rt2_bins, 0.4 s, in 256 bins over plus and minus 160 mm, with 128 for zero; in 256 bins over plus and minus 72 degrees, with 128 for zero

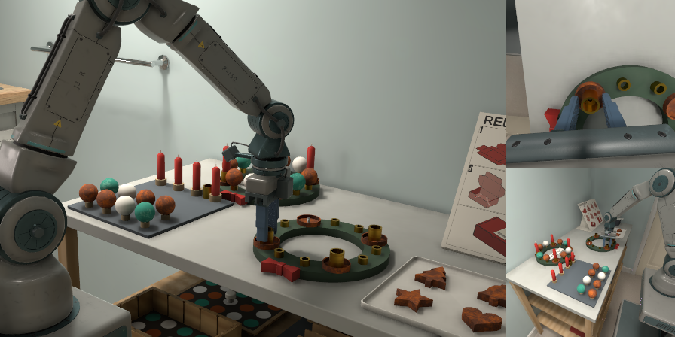R 469 -190 47, 1 -1 -100, 99 17 0, 36. Base. Camera -449 -787 491, 79 55 -28, 58 -82 3

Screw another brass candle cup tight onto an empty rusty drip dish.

0 128 128 128 128 128 129 196 128 128 128
